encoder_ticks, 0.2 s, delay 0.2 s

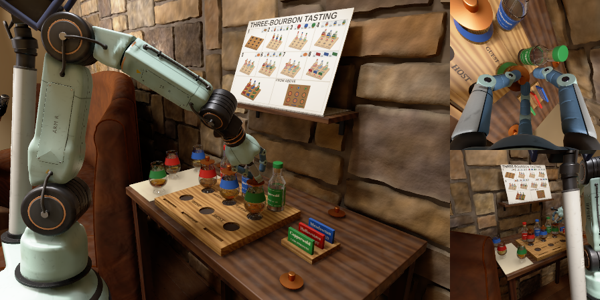R joints 35 -4 117 50 38 -10, 439 -181 161, 58 7 -81, 46 -85 25, 21, tips 0 -16 146, 21 12 147, -12 8 146. Torso joints 157. Base. Camera -148 -772 486, 60 75 -29, 78 -63 -1
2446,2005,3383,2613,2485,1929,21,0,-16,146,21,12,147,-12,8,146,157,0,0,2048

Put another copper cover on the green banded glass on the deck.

2445,2008,3386,2617,2480,1923,20,0,-16,146,22,12,147,-13,8,146,157,0,0,2048
